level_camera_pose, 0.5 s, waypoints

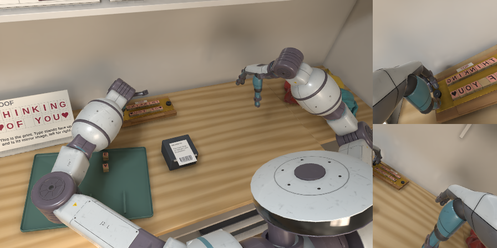R 356 772 949, 0 100 0, -39 0 92, 119, tips 21 -14 152, 30 130 154, 6 130 155. L -194 970 966, 0 100 2, 50 2 -86, 27, tips 21 -35 153, 33 -83 155, 9 -82 154. Base. Camera 1018, 9 72 69, 99 -12 0
R589693487500600500461500592119t500500500i500500500m500500500 L451742492500600502550502414027t500500500i500500500m500500500 B500500500

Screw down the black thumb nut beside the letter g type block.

L452743492498600500600502494027t501500500m500501500
